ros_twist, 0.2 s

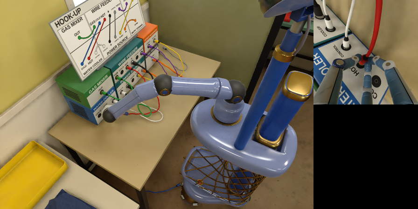R 683 240 864, 55 -45 -70, 12 87 -47, 9, tips 0 -18 149, 7 7 146, -3 8 146. Base. Camera -33 787 1911, 36 -53 -76, -85 -52 -4

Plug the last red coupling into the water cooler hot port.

twist: {linear: {x: 0.039, y: 0.000, z: 0.000}, angular: {x: 0.03, y: -0.03, z: -0.07}}
gripper: {position: 0.041}
thumb: {thumb_x: 0.000, thumb_y: 0.000, thumb_z: 0.000}
index: {index_x: 0.000, index_y: 0.000, index_z: 0.000}
middle: {middle_x: 0.000, middle_y: 0.000, middle_z: 0.000}
cmd_vel: {linear: {x: 0.000, y: 0.000}, angular: {z: 0.00}}
